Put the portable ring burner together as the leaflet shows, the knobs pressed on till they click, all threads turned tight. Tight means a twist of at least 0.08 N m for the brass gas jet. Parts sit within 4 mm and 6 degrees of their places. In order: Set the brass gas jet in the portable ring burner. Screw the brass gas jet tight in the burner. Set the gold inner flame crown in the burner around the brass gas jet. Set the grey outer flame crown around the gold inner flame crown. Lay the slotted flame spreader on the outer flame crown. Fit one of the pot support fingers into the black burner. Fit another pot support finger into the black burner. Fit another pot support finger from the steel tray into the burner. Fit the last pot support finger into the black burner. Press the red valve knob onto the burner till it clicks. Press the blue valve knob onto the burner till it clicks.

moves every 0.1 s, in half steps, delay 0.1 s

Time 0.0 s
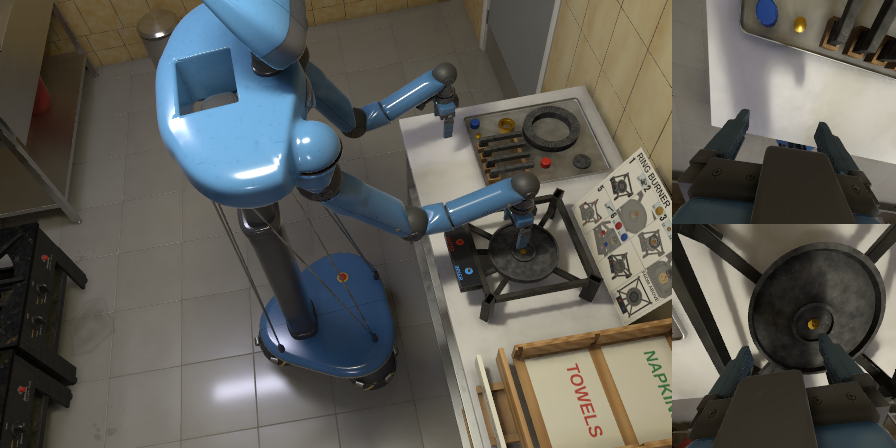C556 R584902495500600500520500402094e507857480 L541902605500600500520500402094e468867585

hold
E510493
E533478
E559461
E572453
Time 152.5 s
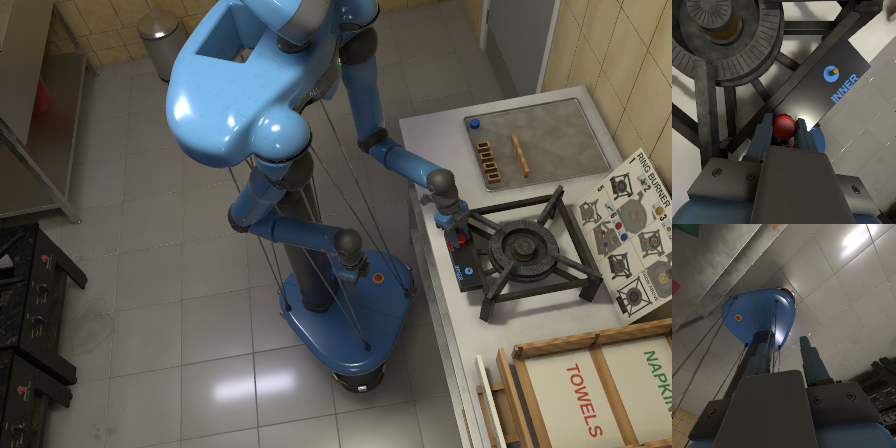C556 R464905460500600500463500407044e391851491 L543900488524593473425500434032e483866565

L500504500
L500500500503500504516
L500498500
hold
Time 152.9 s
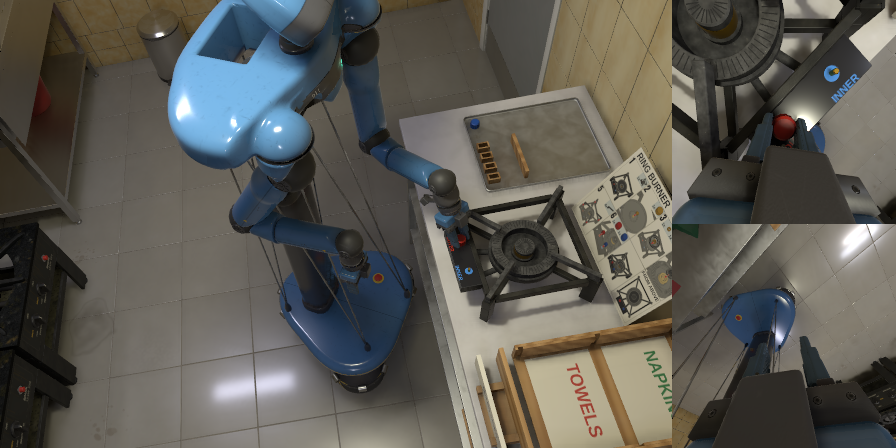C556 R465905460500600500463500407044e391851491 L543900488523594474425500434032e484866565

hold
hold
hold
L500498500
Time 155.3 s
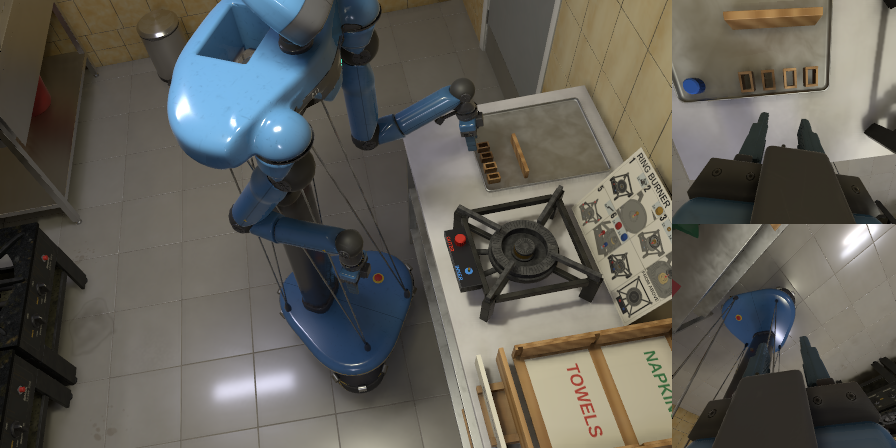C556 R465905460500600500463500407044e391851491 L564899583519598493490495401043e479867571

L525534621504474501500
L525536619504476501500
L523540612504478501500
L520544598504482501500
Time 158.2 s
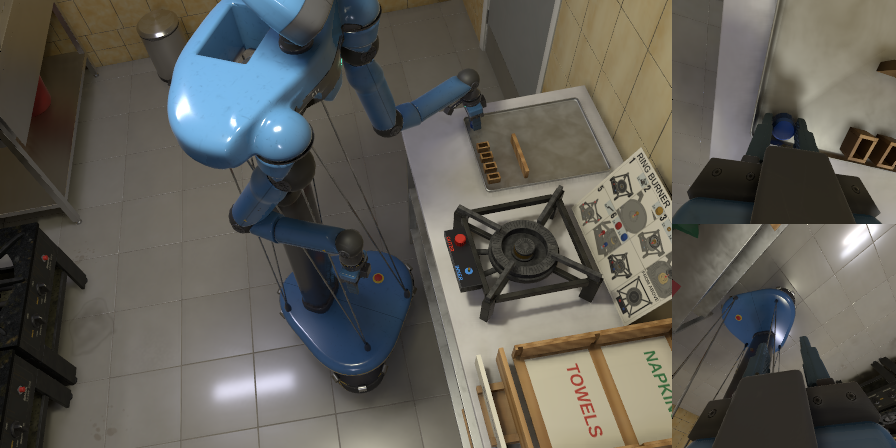C556 R465905460500600500463500407044e391851491 L572927625517598504521500402032e495865581

hold
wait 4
L500484498
L498466492500502500500
L495450466500508502500
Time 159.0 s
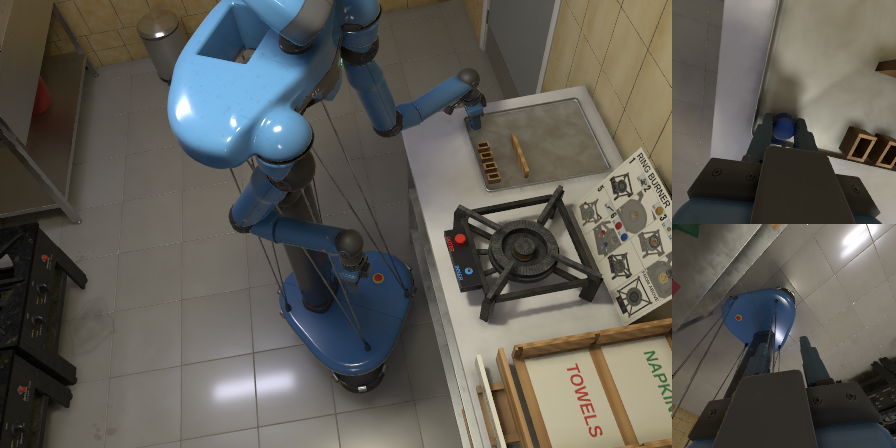C556 R465905460500600500463500407044e391851491 L573924625517598504521500402032e494865580

L489440437498514502500
L485438409498518502500
L484442391500522502500
L482446383500526502500
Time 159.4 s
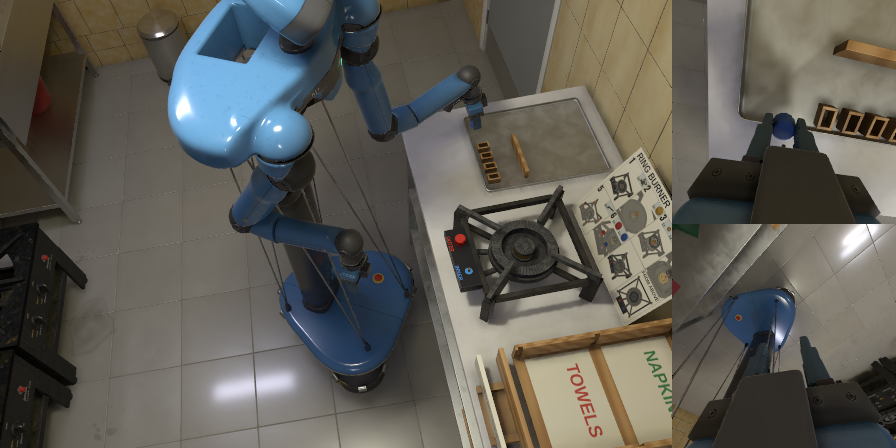C556 R465905460500600500463500407044e391851491 L570911610516599502510501401032e487866575

L481450379498528502500
L483452379498530502500
L483452379498530502500
L483452379498532500500
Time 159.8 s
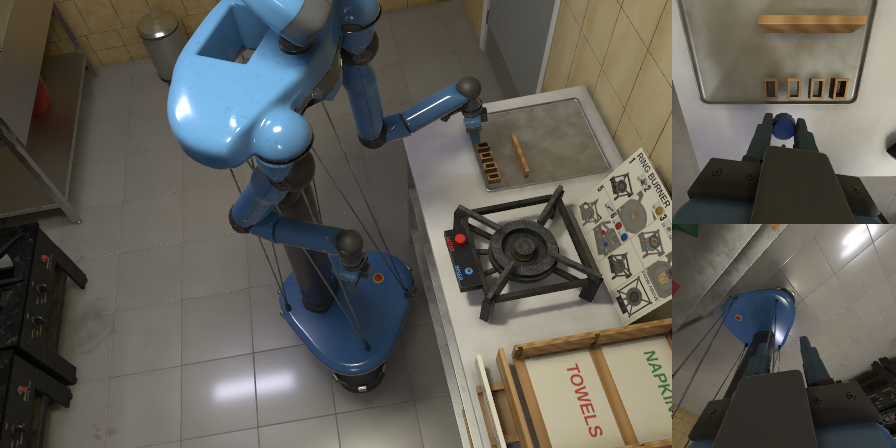C556 R465905460500600500463500407044e391851491 L566900584515599500489502401032e481867572

L483454377497534496500
L484458375496534493500
L484460375496534491500
L482466373494534491500
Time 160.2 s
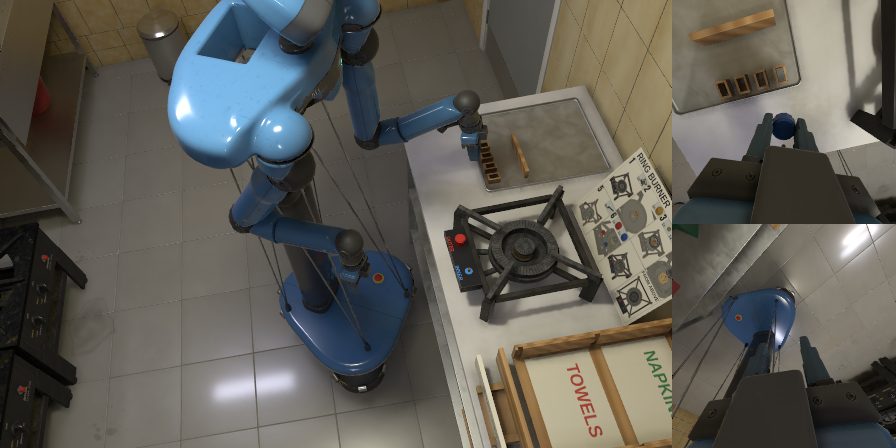C556 R465905460500600500463500407044e391851491 L563891560518598496468502405032e480867571

L484474371494534493500
L483480369495534495500
L483486367495534497500
L481494367496534501500
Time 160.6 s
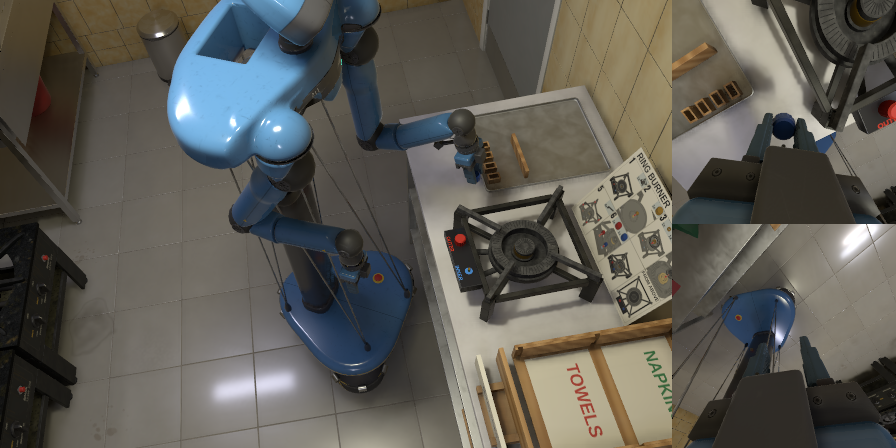C556 R465905460500600500463500407044e391851491 L558885529521597488442502418032e484866568

L481496367498534502500
L479498368498532502500
L479500368501530504500
L479502368503528505500
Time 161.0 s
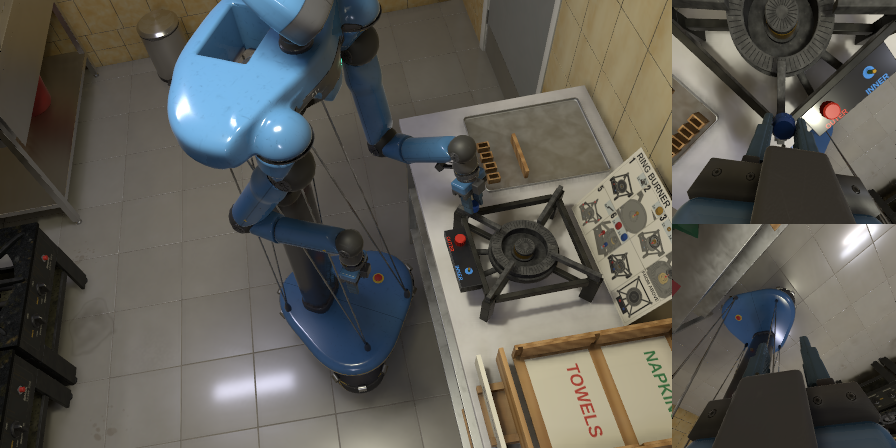C556 R465905460500600500463500407044e391851491 L553884500516597483424501435032e493864557

L479502370506526507500
L480508375505524505500
L483516387503520504500
L487526415500514502500
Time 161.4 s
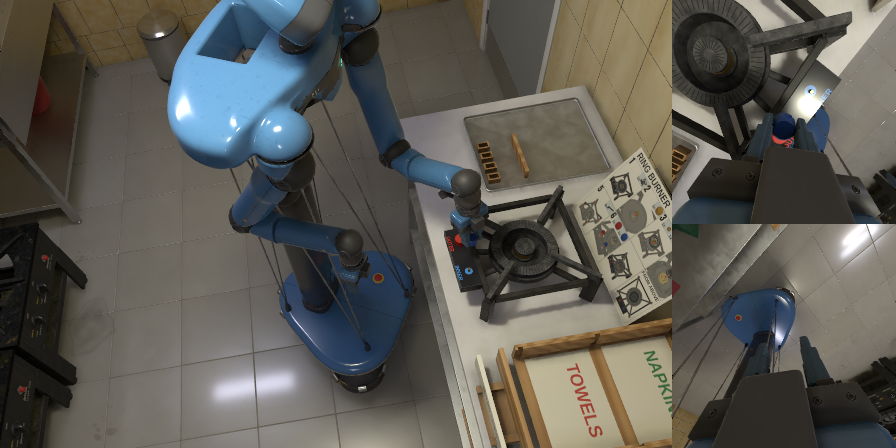C556 R465905460500600500463500407044e391851491 L548886473509598485413500450032e501858540

L491532449500510500500
L495528476
L499518494
L502512500
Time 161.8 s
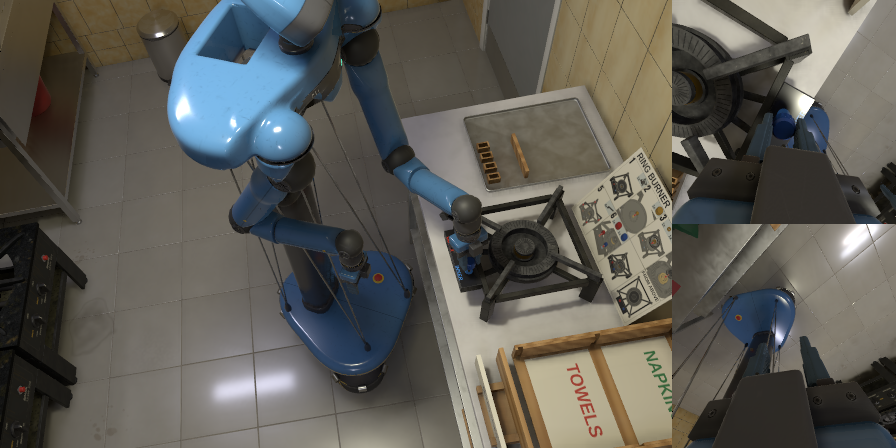C556 R465905460500600500463500407044e391851491 L547892463508599485411500455032e501857537

L502508500
hold
hold
hold
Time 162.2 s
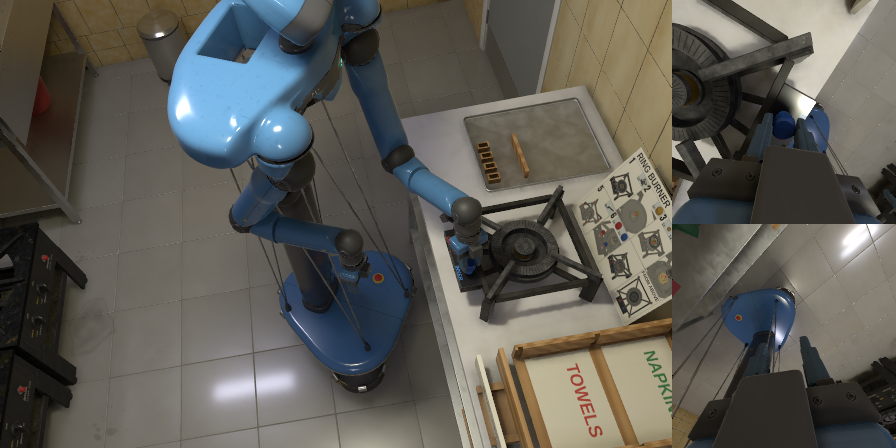C556 R465905460500600500463500407044e391851491 L547893463508599485411500455032e501857537

hold
hold
L500502500498500500500
L500506500
L500508500
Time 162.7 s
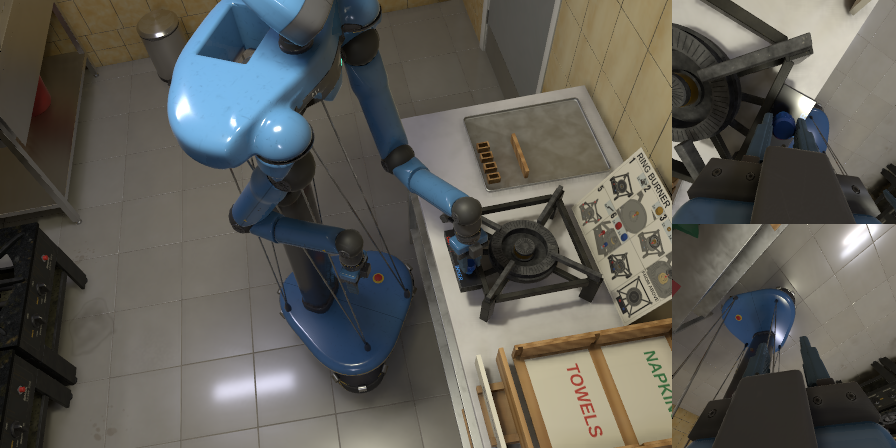C556 R465905460500600500463500407044e391851491 L547894463508598484411500455032e501857538

L500508500
L500510500
L500510500
L498510500
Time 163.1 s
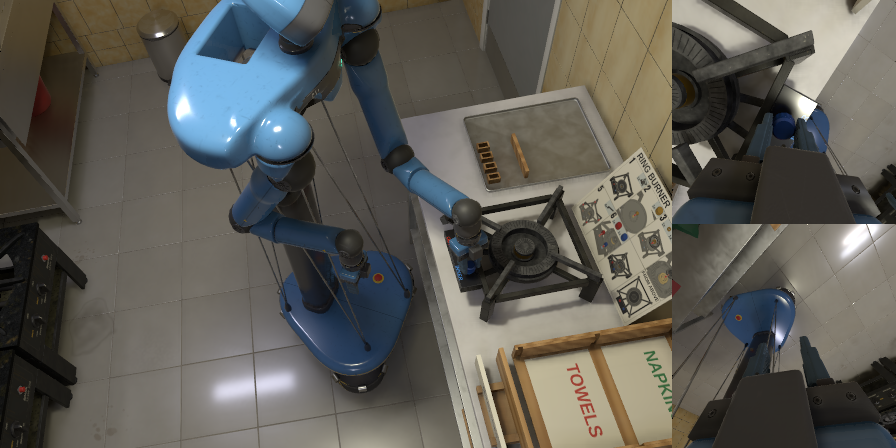C556 R465905460500600500463500407044e391851491 L547896463508598484411500455032e501858538

L498510500
L500514500
L500518500500500500500
L500512500
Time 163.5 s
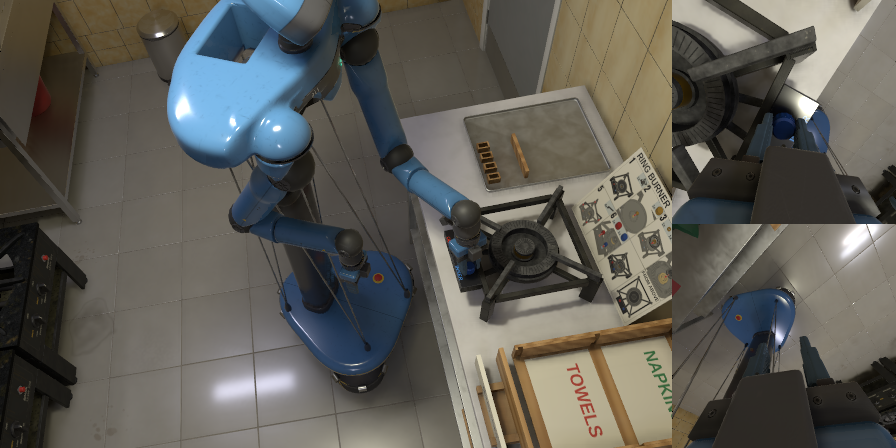C556 R465905460500600500463500407044e391851491 L547898463508598484411500455032e500858538

L500508500
L500508500
L500512500
L500516500
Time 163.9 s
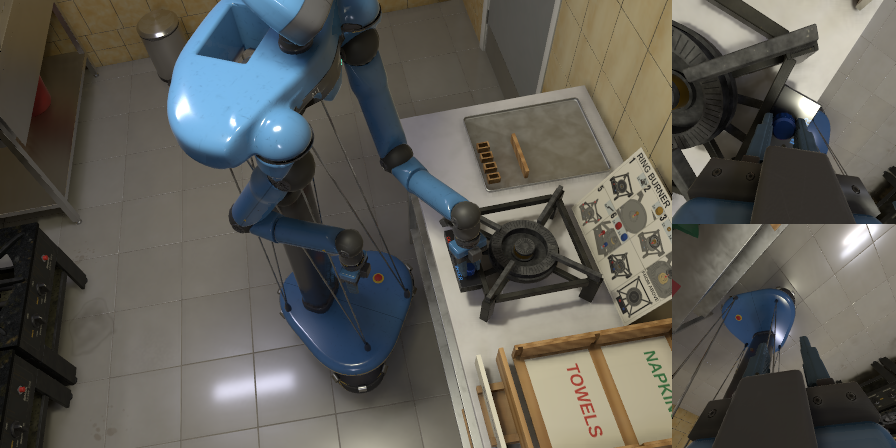C556 R465905460500600500463500407044e391851491 L547899463509598483411500455032e500858539

L500520500
L500526500
L500530500
L500532498
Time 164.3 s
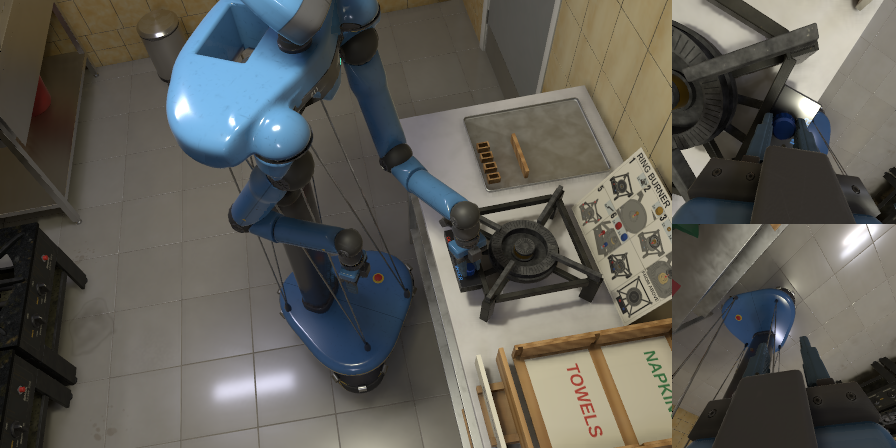C556 R465905461500600500463500407044e391851491 L547899463509598483411500455032e500858539

L500536498
L500538498
hold
hold
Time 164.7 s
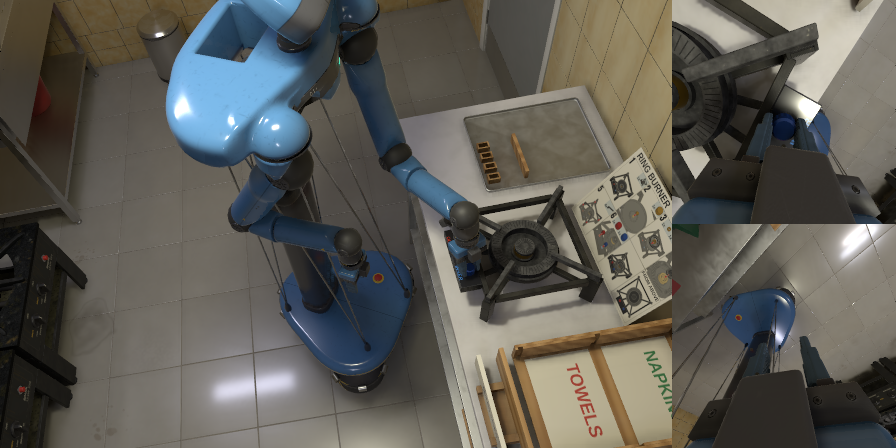C556 R464905461500600500463500407044e391851491 L547900463509598482410500455032e500858539

hold
L500522500
L500512500
L500504500
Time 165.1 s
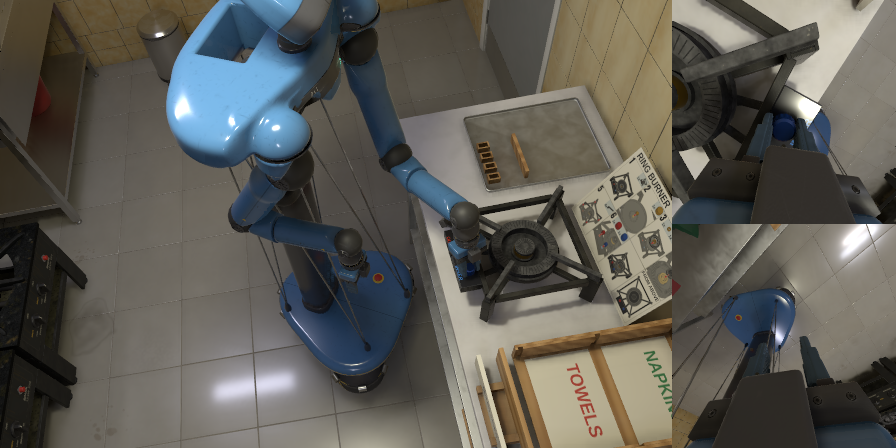C556 R465905460500600500463500407044e391851491 L547900463509598483411500455032e500858539

L500500500502500502516
L500498498
hold
hold
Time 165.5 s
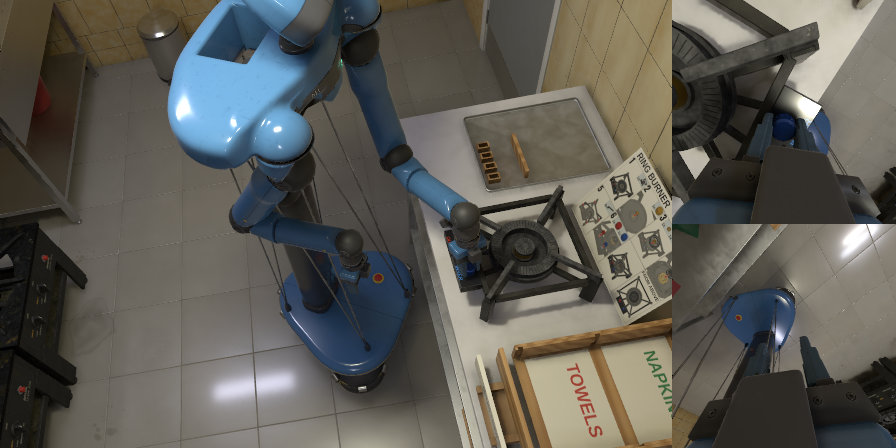C556 R465905460500600500463500407044e391851491 L547900463508598483411500455045e500858539

hold
L500500500
L500496502
L498482502
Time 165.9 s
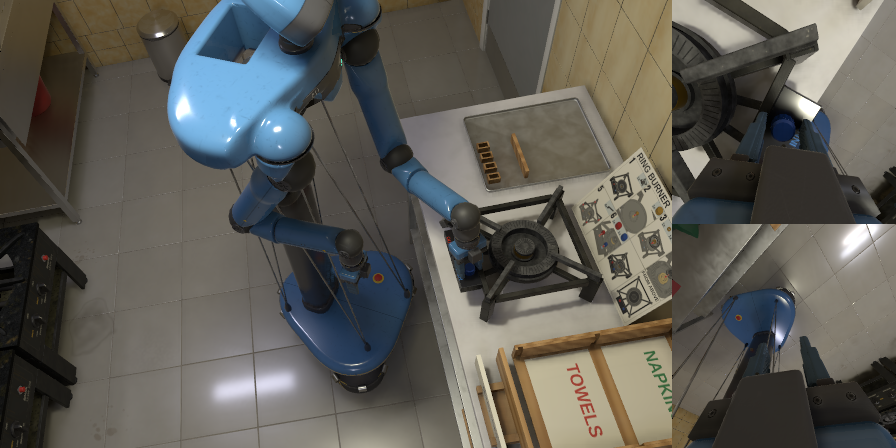C556 R465905460500600500463500407044e391851491 L547899463508598484411500455048e500858539

L498464502500500500540
L498448502498500498540
L495438507495500497540
L484428524493500493540
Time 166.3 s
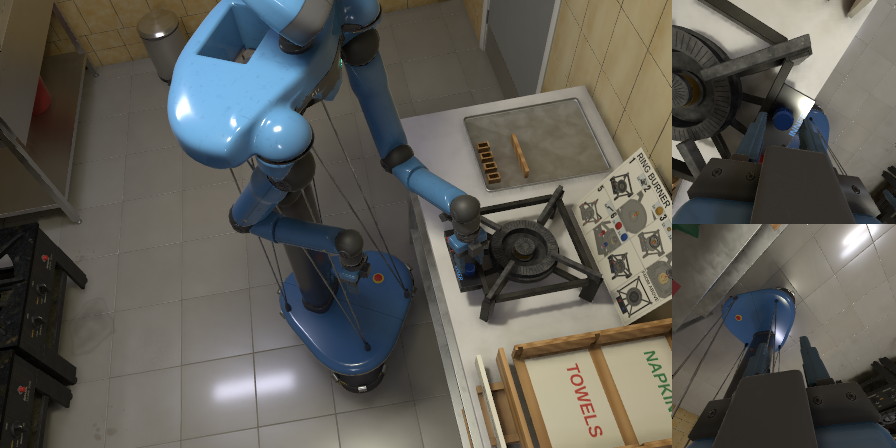C556 R465905460500600500463500407044e391851491 L547891464509598482411500455048e500858538

L476424540490500492540
L471432547488500492532
L469446547490500492500
L474466540493500493500
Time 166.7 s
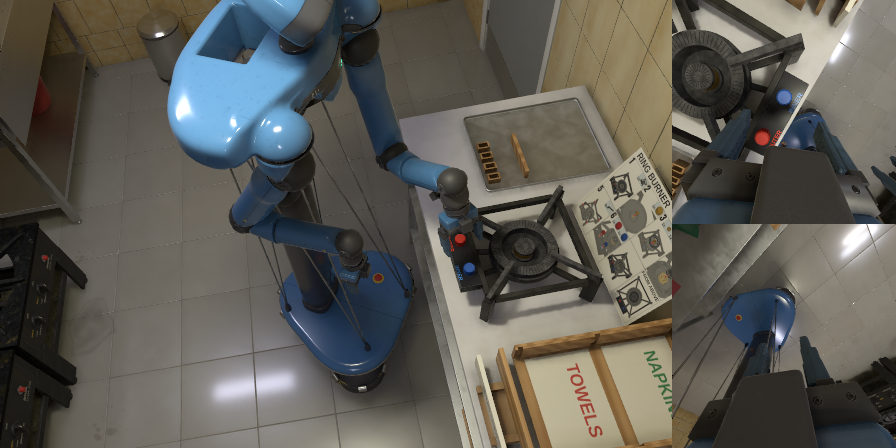C556 R465905460500600500463500407044e391851491 L541874474516595474411503455094e495861546

L481486528
L493496514
L498500502
hold
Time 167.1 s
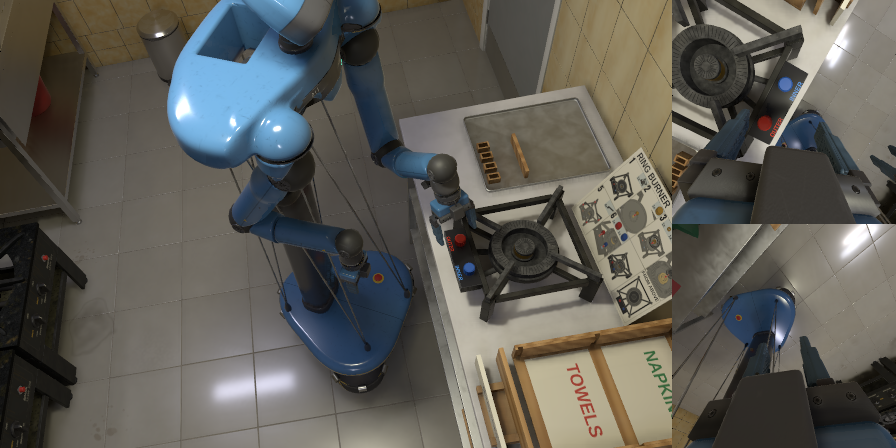C556 R465905460500600500463500407044e391851491 L538872477517594472411503455094e493863549

hold
hold
hold
hold
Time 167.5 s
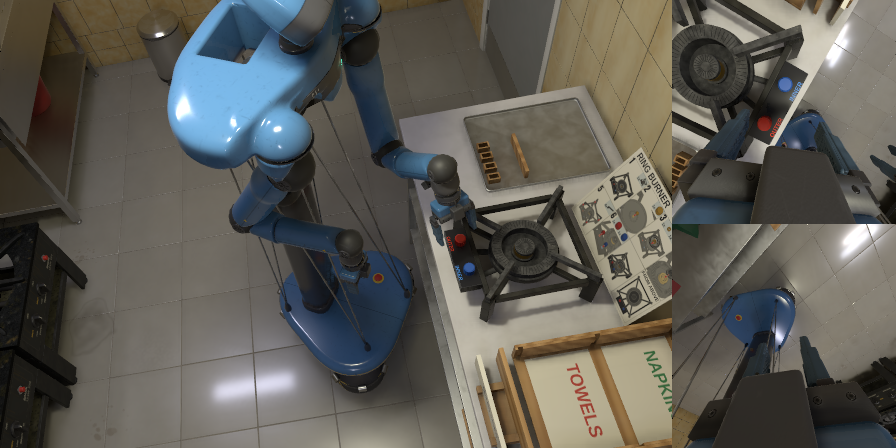C556 R465905460500600500463500407044e391851491 L538872477517595472411503455094e493863549

hold
hold
hold
hold
